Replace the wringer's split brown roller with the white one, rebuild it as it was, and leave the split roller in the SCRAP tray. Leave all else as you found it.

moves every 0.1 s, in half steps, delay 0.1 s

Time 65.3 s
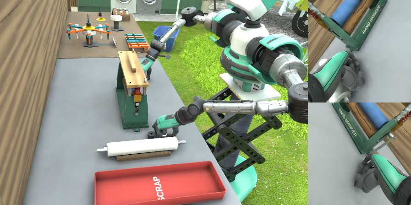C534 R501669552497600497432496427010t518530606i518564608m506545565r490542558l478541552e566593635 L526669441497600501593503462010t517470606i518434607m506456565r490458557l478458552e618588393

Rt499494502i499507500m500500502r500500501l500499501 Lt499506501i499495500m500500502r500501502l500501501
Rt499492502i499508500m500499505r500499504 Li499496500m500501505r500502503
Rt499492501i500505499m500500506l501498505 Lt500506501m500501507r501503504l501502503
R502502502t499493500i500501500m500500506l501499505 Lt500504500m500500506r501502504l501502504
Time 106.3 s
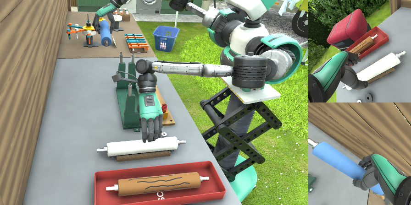C534 R448601555501600501402501478041t515517624i521572625m504573625r487573622l472570609e543565605 L503641416500600504478496598070t515496624i521411626m504410625r488410622l472408608e579576414

hold
hold
L502516500
L502536500
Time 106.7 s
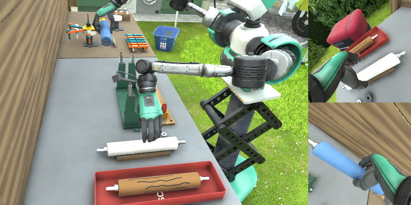C534 R448600555501600501402501478041t515517624i521572625m504573625r487573622l472570609e543565605 L503641416499600504478496598070t515496624i521411626m504410625r488410622l472408608e579576414

L502554500498502500500
L500558498
L500550500
L502536500e493512505
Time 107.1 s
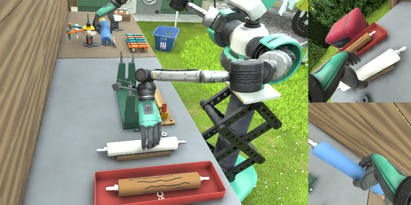C534 R448600555501600501402501478041t515517624i521572625m504573625r487573622l472570609e543565605 L503651416500600504479496598070t515496624i521411626m504410625r488410622l472408608e578581414

L502528500e497504504
L504524499t500497500i500502500m500503500r500503500l500505501
L502514498t500492500i500507500m500508500r500508500l500511501
Lt500488500i500511500m500512500r500512500l500514501
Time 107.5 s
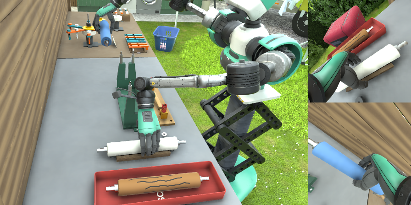C534 R448600555501600501402501478041t515517624i521572625m504573625r487573622l472570609e543565605 L503658416500600504479496598069t515495624i521411626m504411625r488411622l472410609e576583415

L502498500t500489500i500511500m500512500r500512500l500511500
Lt500490500i500511500m500512500r500512500l500509500
Lt500490500m500506500r500505500l500503500
L502498500t500502500i500502500m500499500r500499500l500503500
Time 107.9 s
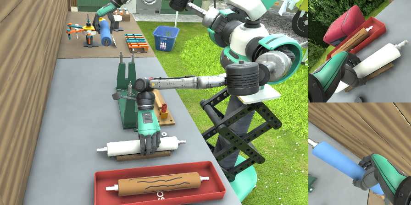C534 R448600555501600501402501478041t515517624i521572625m504573625r487573622l472570609e543565605 L503659416500600504479496598045t515484625i521423626m504424626r488424622l472425610e576583415

Lt501483496i500508498m501504498r500502499
Lt503466490i500517496m501509497r500505499
Lt505453482i500524493m501514496r500507499
L502494500i499524493
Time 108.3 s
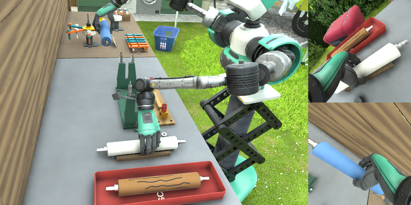C534 R448600555501600501402501478041t515517624i521572625m504573625r487573622l472570609e543565605 L503659416500600504479496598042t515482624i521425625m504425625r487425622l472427610e576583415

L502476500t505454481i499527492m500516495l500504500
L502452498r501507498
Rt498533490i501482495m499490497l500499500 L502418500t503455482l500503500
L504390501t502457484i500526493m501515496l501503499
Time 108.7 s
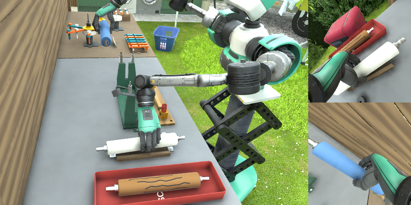C534 R448601554501600501402501478041t515517624i521572625m504573625r487573622l472570609e543565605 L503654416500600504479496598041t518481624i521425625m504426625r488426621l472430610e577582415

L503376507t500459485i500525493m501514496r500505499l501502499e510450500
L502378511500504500500t499462487i500522494m501512497r500504500l501501500e509448504
L498382522500520500500t499465489i499520495m500511497e514452501
Rt500532491i499483496m501491497r501497500 L496386532500538502500t498468490i499519495e521456496
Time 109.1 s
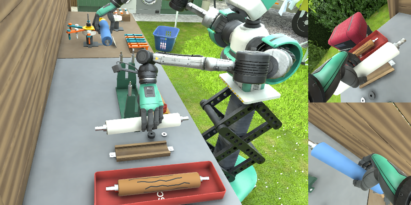C534 R448600554501600501402501478041t514517624i522572625m503573625r487573622l472571609e543565605 L503630417500600504482496598041t517482624i521425625m504426626r488426622l473430609e579573414

L495388544498550502500t498470491i499518496m500511497l500501500e523452498
L495394554498556502500t498471492m501510497e518454504
L492404572498558502500t498470492
L487420585500560502500t499467490i500519495m501511497
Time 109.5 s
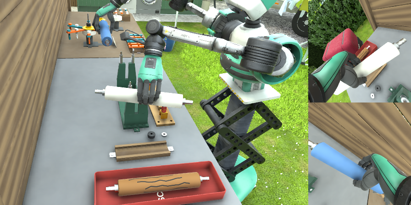C534 R448600554501600501402501478041t514517624i522572625m504573625r487574622l472571609e543565605 L501609427500600503518497598042t516483624i521426625m504426626r487426622l472430609e583563414

L482440596500560500500
Rr500496499 L481458604500560500500t500464489i500519495r501505499e490484520
Rt500531492i499484496 L482476611500558502500t500462488i499520495m500512497r501506499e480488527
L481486613500556502500t500461487i499521495e480490529
